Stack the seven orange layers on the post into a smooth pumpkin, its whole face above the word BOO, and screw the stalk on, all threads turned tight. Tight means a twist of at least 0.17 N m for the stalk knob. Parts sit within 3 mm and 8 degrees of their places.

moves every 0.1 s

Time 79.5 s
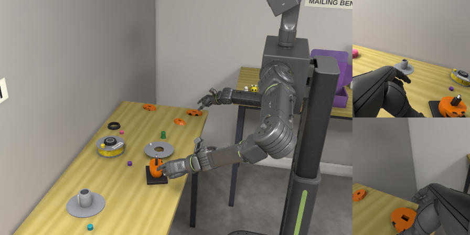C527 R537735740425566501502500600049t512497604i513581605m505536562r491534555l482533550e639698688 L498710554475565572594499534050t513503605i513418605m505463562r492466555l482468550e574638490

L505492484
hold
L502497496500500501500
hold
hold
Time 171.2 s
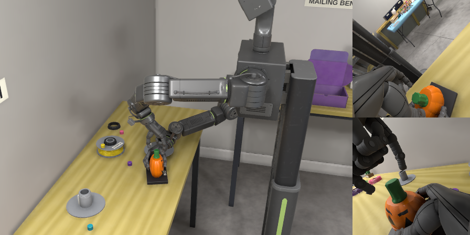C527 R484735595510547413401500488057t514503605i518573605m504572605r489570602l477568592e569701667 L484712593492600503406491534032t513491604i513430605m505463562r492466555l482467550e489628546

R501498499t499496500i500504500m500504500r500505500l500505500 L494475468e502472477
Rt499491499i500509500m500510500r500511500l500511498 L492482458e504477468
Rt499489499i500513500m500514500r500514500l500513496 L490486452e505484464
Rt500491499i499509500m500512500r500510500l500512496 L489487450e507488460
R501499500i499505499r500508500 L489488450e508490462
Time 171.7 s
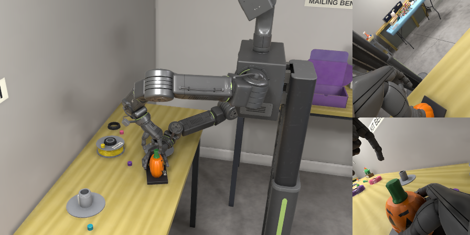C527 R484735594510547413401500488081t513491604i518586605m504587605r489584602l477584588e569701667 L480705577492600503406491534033t513492604i513429605m505463562r492466555l482467550e491619534

R501498506t500499500m500502500 L491490456500500500500e508492467
R500497515l500502499 L493492464
R499496528 L496495476
R498494539
R499490548
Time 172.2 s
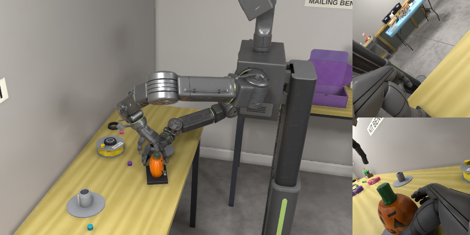C527 R483734603510548413401500488081t513491604i517587605m504588605r489588602l476587587e569700671 L478703565492600503406491533033t513492604i513429605m505463562r492466555l482467550e494616524

R502485554
R507478555
R512473552
R513473543 L502499500
R512477533
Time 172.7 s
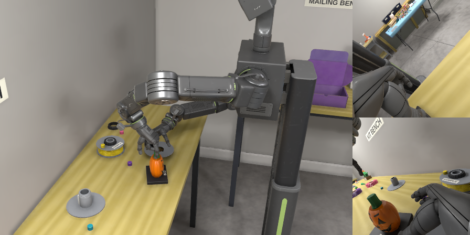C527 R485726622510548413401500489081t513491604i517587605m504588605r489588602l476587586e574696684 L478703565492600503406491534033t513492604i513429605m505463562r492466555l482467550e494616524

R508485521
hold
hold
hold
hold
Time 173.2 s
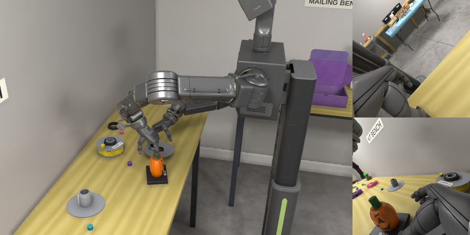C527 R486723626510547413401500488081t513491604i517587605m504588605r489588602l476587586e576694688 L478703565492600503406491534033t513492604i513429605m505463562r492466555l482467550e494616524

hold
hold
R502499500
hold
hold
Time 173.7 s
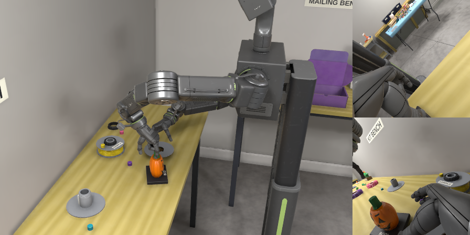C527 R487723626510547412401500488081t513491604i517587605m504588605r489588602l476587586e577694688 L478703565492600503406491534033t513492604i513429605m505463562r492466555l482467550e494616524

R501499500
hold
hold
hold
hold
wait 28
done
